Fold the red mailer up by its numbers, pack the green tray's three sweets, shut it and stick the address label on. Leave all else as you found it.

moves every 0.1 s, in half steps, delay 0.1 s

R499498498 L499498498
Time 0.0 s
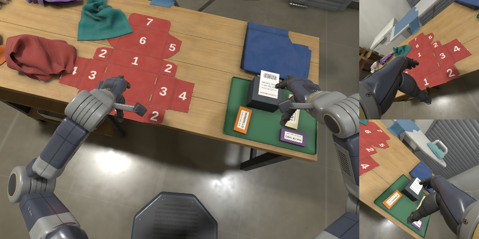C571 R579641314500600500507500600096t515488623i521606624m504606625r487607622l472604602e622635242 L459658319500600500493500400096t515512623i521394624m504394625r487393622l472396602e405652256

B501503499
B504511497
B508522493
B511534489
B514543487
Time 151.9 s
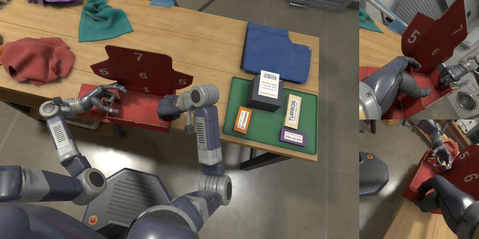C571 R496693319502600500401502516003t516537623i522555624m505555624r490544556l478542551e533677253 L449687332595517475473507404069t523493625i524410626m512408625r490460565l478460558e432681255

R504496500503500521500e499506483
hold
hold
hold
hold
R502504499t503530486i500489495m500488494
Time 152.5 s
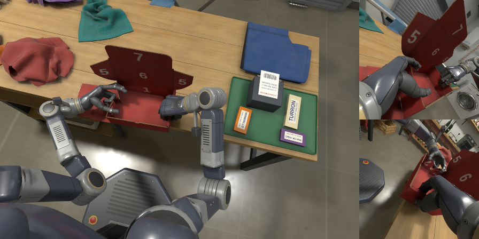C571 R496693319494600501401494514003t516536624i521555624m505555624r490544557l478542551e533677251 L449687332595517475473507404069t523493625i524410626m512408625r490460565l478460558e432681255

R502508499498504501500t503526489i500491496m500491495
R502514499t502523491i500493497m500492496
R502520499t502521492i499494498m500493496r500499499
R502524499496502502500t501519493i499495498m500494497
R504528498t501518493i499496498m500495497 L500520500
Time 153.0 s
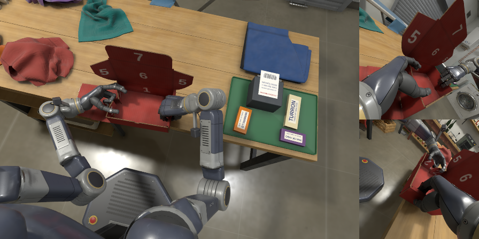C571 R496694319495600503401495515004t516535624i523555624m506554624r490544556l478542551e533678251 L448687332595517475473507404069t523493625i524410626m512408625r490460565l478460558e431680255

R504528498t501518494
R504528498t501517494i499497499
Rm500496498
Rt500517494
Rt500516495
hold
R504530498
R504534498
R504540498
R504546498
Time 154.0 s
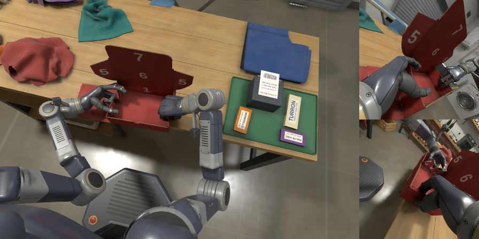C571 R496694319495600504401495515005t516534624i522554624m506554623r490544555l478542551e533678251 L448687332595517475473507404069t523493625i524410626m512408625r490460565l478460558e431681255

R505550497i500498499
R505550497
Rm500497499
hold
hold
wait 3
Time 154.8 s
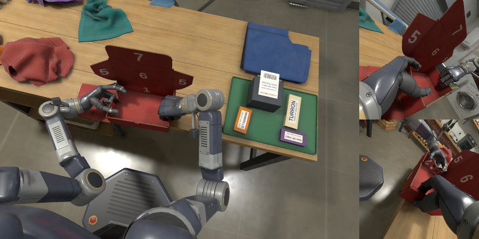C571 R495694319496600505401496514005t517534625i523554623m506554623r490544555l478542551e532678250 L448687332595517475473507404069t523492625i524410626m512408625r490460565l478460558e431681255

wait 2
R505536497490504498500t501526489i499494497m499493496r500499502
R504524498487504491500t503537481i498488494m499487493
R504510498489504490500t503537481
R501498497491502489500t504537481i498487494r500500502
R501496497i497486494m496486492
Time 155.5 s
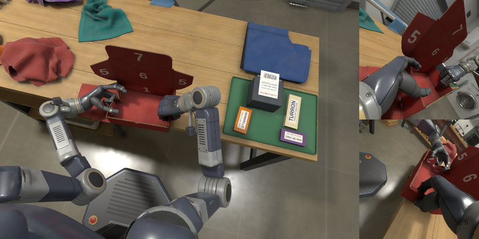C571 R496694319507600500401507515003t517537624i524555624m509555624r490543556l478542551e534676253 L449687332595517475473507404070t523494625i524410626m512408625r490460565l478460558e432681255

R502498499498502501500
R505496497500502515500t503535481 Lt492501500
R505494497504502527500 Lm495502501r500500499
R506496499503502521500 Lt492500500i500501500r500500498l500500499
Lt492498500m495503501
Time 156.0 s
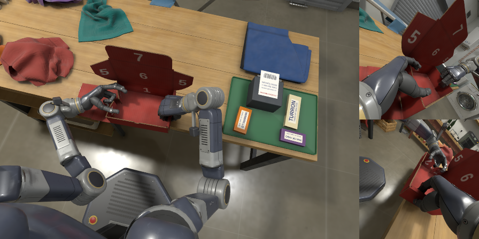C571 R496693319495600502401494515003t517536624i522554624m509554624r490545557l478542551e532678251 L449687332595517475473507404069t523493625i524410626m512408625r490460564l478460558e432681255

Lt492496499i499502500m495505500r500500497l501500498
Li499502500r500500497l501499498
Lt492499500m495503500l501499498
Lt492503500i500499500r500499498l500499498
Lt492504500m495501501r500499499l500500499
Li500498500r500499500l500501501
Rt502534483i498488495m496487493 Lt492504500r500500502
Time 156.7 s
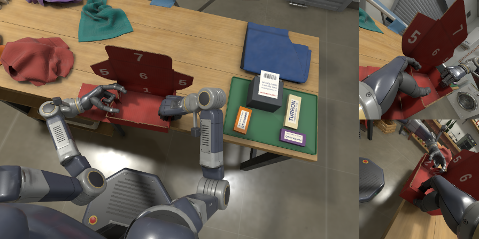C571 R496693319495600502401495515003t517536624i522554624m509554624r490545557l478542551e532678251 L449687332595517475473507404066t523491625i524412626m512409625r490459560l479459554e432681255

Rt501529487i499491496m496489494 L499518498m495501500l500501502
Rt500525489i499492496m498491495 L499514498495500498500t492504499r500501502
Rt500522491i499493497m501492496 L500514500r500500502l501500502
Rt500520492i499494497m501493496r500499499 L498512501t492501499
Rt500519493i499495498m500494497 Lt492502500
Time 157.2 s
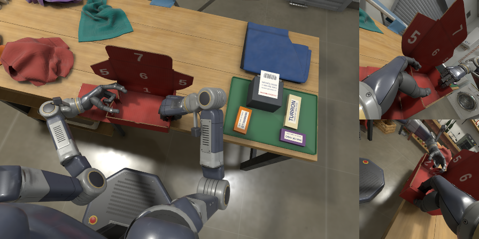C571 R496693319494600502401494515004t517535624i523555624m506555624r490545557l478542551e532678251 L449687333595517475473507404068t523493625i524411626m511409625r490459563l479461557e432680255

Rt499518493 L497512499497500499500
R502504499498502505500t499517494i500496499
R502510499m499494497
R502514499500504504500t499517494m499495497 L497514499495500498500t493502499
R502520499498504505500t499517494 Lr500501501
